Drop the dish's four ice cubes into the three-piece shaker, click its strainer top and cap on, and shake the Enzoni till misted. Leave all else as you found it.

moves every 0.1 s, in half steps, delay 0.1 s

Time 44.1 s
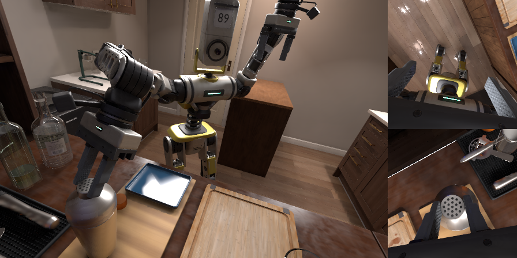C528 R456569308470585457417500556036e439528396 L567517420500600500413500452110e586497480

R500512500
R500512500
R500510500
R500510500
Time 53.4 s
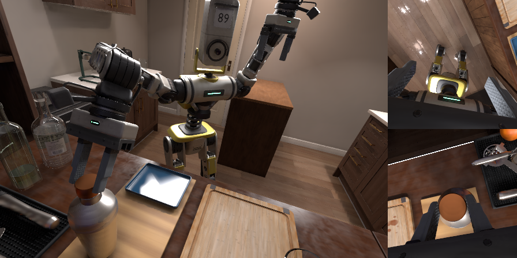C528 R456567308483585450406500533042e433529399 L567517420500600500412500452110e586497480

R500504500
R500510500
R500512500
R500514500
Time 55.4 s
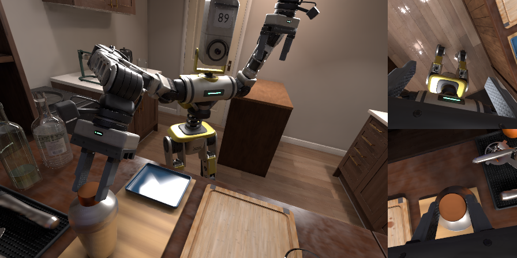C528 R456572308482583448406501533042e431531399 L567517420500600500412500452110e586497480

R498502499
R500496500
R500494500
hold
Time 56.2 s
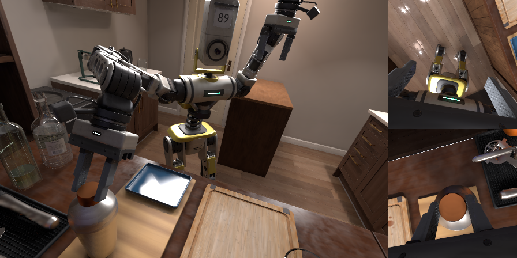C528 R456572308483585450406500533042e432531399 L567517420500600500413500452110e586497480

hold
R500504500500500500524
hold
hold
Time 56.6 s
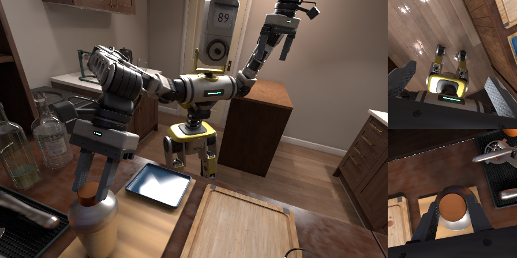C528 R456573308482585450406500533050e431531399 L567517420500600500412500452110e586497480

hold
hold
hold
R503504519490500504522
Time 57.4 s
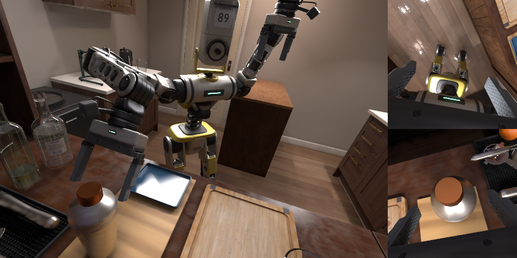C528 R458576315477574437406499533106e424534404 L567517420500600500413500452110e586497480

R509544521450500517503
R507546516453500516500
R506544513456498513500
R506540511463498511500e515510478
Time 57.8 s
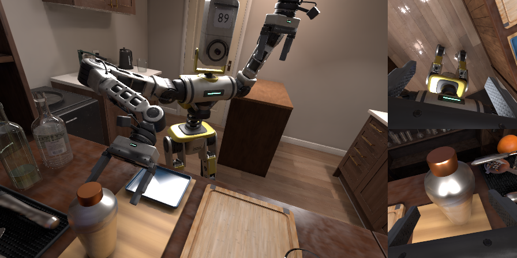C528 R460585320470548418406499533109e419543405 L567517420500600500413500452110e586497480

R505530509473500509500e539470472
R503514503e536462480
Re516482493
R498500499500500500500
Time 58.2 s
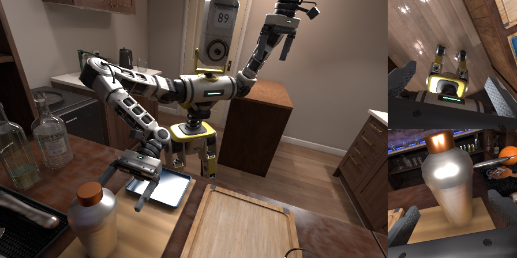C528 R461593322468524408406500533109e424541400 L567517420500600500412500452110e586497480

hold
hold
R494506478
R485512455e515498489
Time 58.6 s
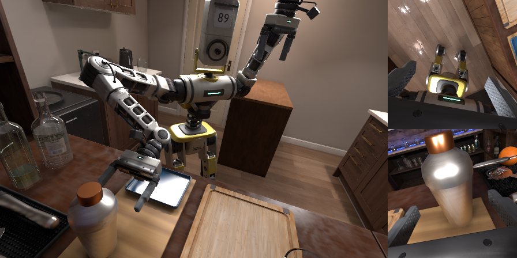C528 R461593322468524408406500533109e425540400 L567517420500600500413500452110e586497480

R481516441e524492484
R480516436e525496480
R482514443e522498483
R485512457
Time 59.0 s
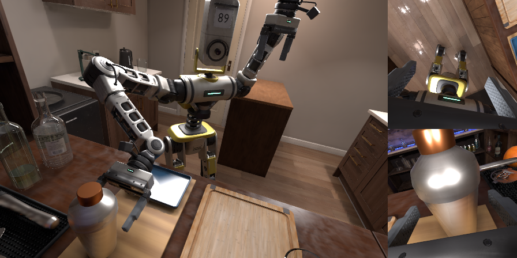C528 R457596310468524408406500533109e429540396 L567517420500600500412500452110e586497480

R492506477
R499502493
hold
R500500500500500500460
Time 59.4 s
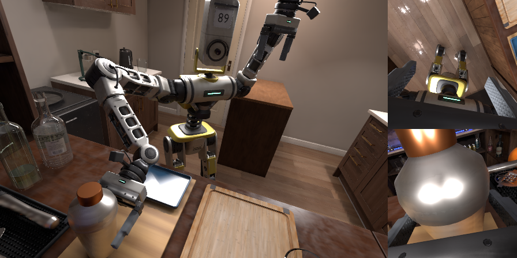C528 R455597304468524408406500533109e431540394 L567517420500600500413500452110e586497480

R500500500500500500460
R500500500500500500460
R500500500500500500490
R500500500500500500490
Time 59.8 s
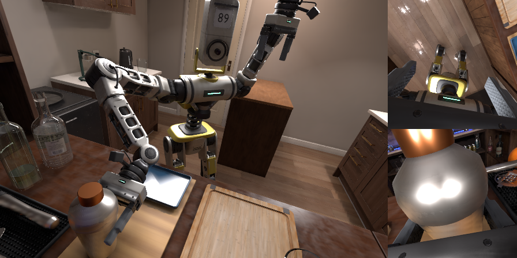C528 R455597304468524408406500533077e431540394 L567517420500600500412500452110e586497480

R500500500500500500490
hold
hold
hold
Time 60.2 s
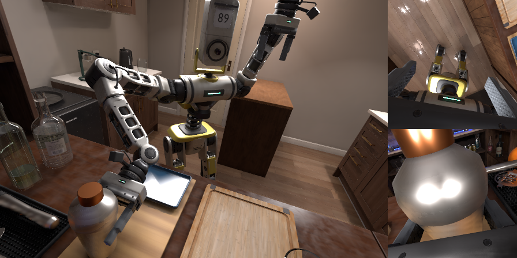C528 R455597304468524408406500533077e431540394 L567517420500600500412500452110e586497480

hold
R503478499503500508500
R504458500506500517500
R510442497509500532500
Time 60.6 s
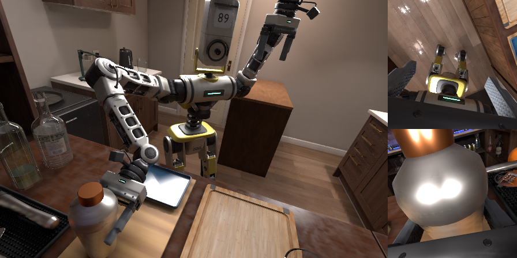C528 R455596304467525409406497533077e431539394 L567517420500600500413500452110e586497480

R512444498515500545500
R510454497519500561500e567444494
R505466498521500573500e567460488
R507472499524500576500e542488487
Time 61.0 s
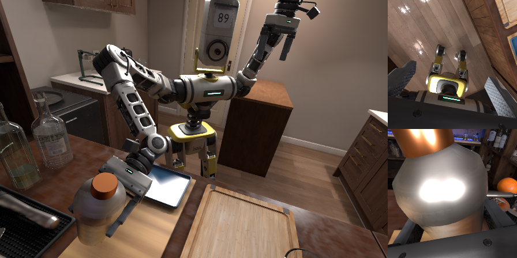C528 R457585303460523411412462530077e441528394 L567517420500600500413500452110e586497480

R507472499525500577500e520506487
R508470497525498577500e516510487
R510468497524498576500e513510488
R510470497521500571500e515510489
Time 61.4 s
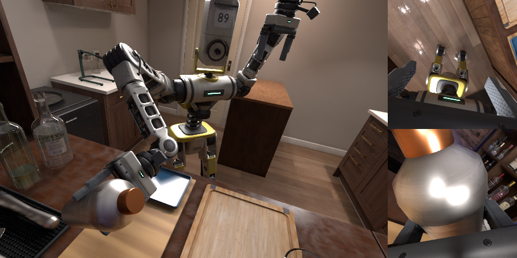C528 R458580302449513415449415517077e448528391 L567517420500600500412500452110e586497480

R510474497520500564500e516504491
R510478497517500550500e513502494
R507482499512500535500e504504495
R504490500505500519500e499504497
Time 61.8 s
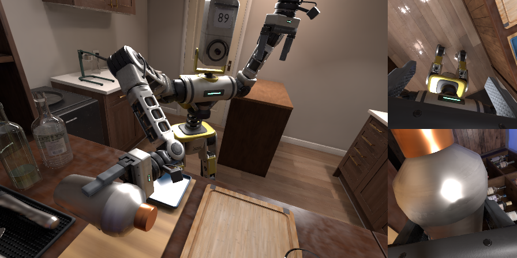C528 R460574302445501416495400502077e451529389 L567517420500600500412500452110e586497480

hold
hold
R499496502500500500500
hold
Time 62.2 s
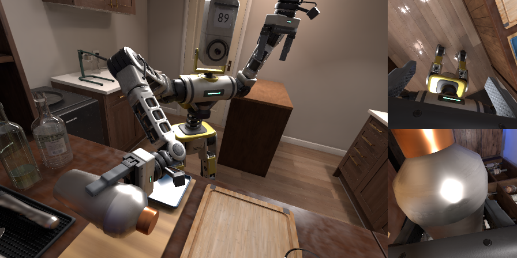C528 R461573302445499416503400499077e451530389 L567517420500600500413500452110e586497480

R500498500
R490498503
R441498519
R406498531
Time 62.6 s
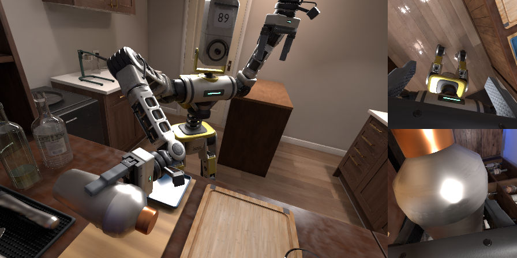C528 R460573302445499416504400499077e450529389 L567517420500600500413500452110e586497480

R479498509
R566498479
R524498493
R440498521
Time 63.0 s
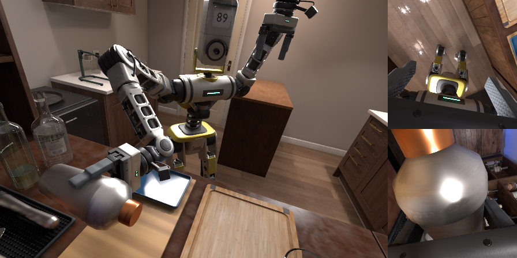C528 R456573303445499416503400499077e447529391 L567517420500600500412500452110e586497480

R477498510
R561498481
R526498493
R444498521
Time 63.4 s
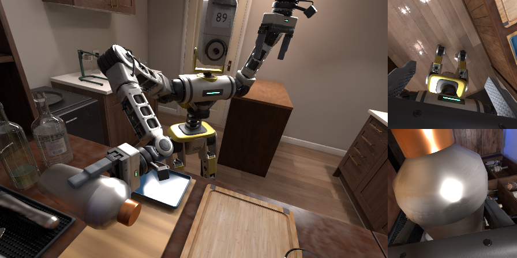C528 R455573303445499416503400499077e447529391 L566516420500600500412500452110e586497480

R475498509
R559498482
R526498493
R445498519
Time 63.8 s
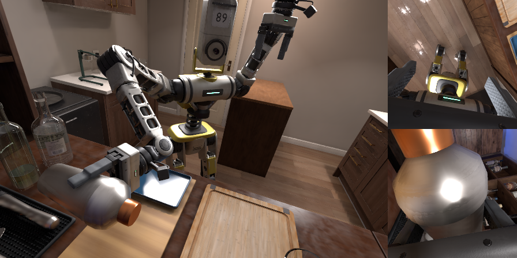C528 R455573303445499416503400499077e446530391 L566516420501600500412500452110e586497480

R475498509
R557500482
R524498493
R444498521
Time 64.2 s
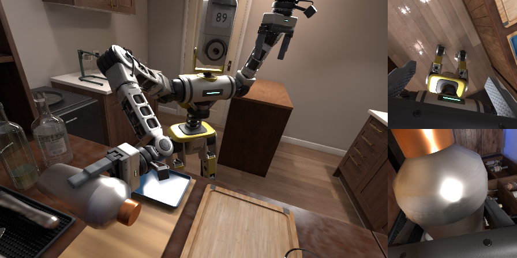C528 R452573304445499416503400499077e446530391 L565516420501600500412500452110e586497480

R477498510
R559500482
R526498493
R445498519
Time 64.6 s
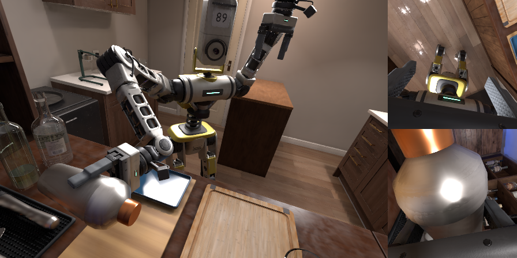C528 R455573303445499416503400499077e446530391 L566516420501600500412500452110e586497480

R475498509
R559500482
R526498493
R444498521
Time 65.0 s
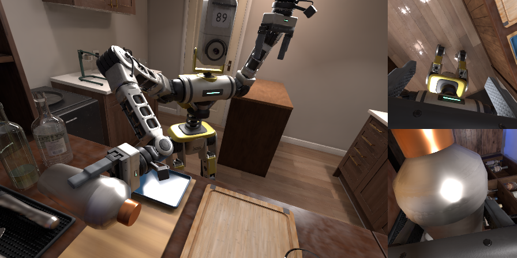C528 R455573303445499416503400499077e446530391 L566516420501600500412500452110e586497480

R475498509
R557498482
R526498493
R444498521
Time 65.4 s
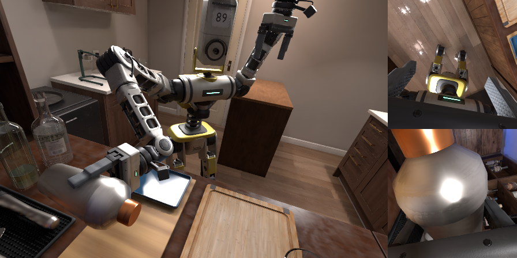C528 R455573303445499416503400499077e446530391 L566516420501600500412500452110e586497480

R475498509
R559500482
R526498493
R444498521
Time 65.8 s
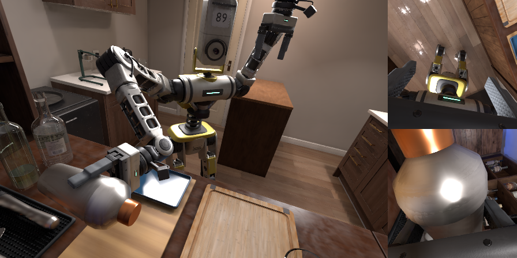C528 R455573303445499416503400499077e446530391 L566516420501600500412500452110e586497480

R475498509
R557500482
R526498493
R445498519
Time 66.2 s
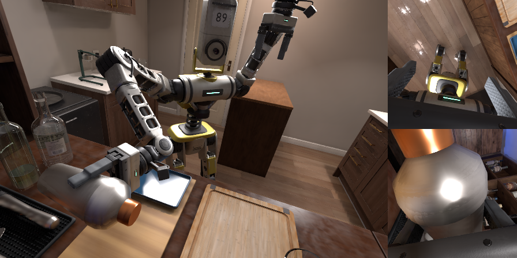C528 R455573303445499416503400499077e446530391 L566516420501600500412500452110e586497480

R476498507
R557500482
R526498493
R444498521
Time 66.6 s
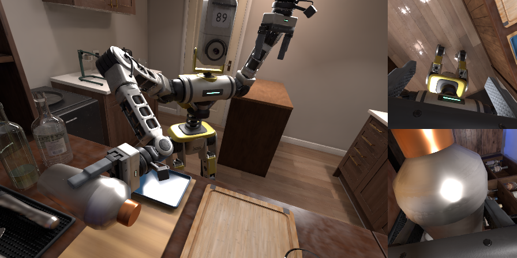C528 R455573303445499416503400499077e445531391 L566516420501600500412500452110e586497480

R477498510
R559498482
R526498493
R444498521
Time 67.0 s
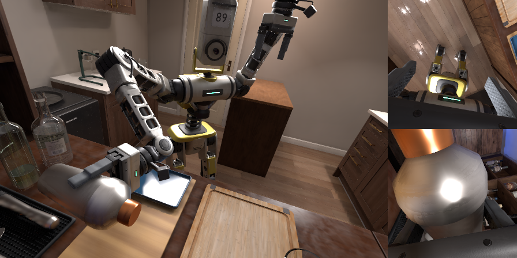C528 R455573303445499416503400499077e445531391 L566516420501600500412500452110e586497480

R475498509
R557498482
R524498493
R444498521
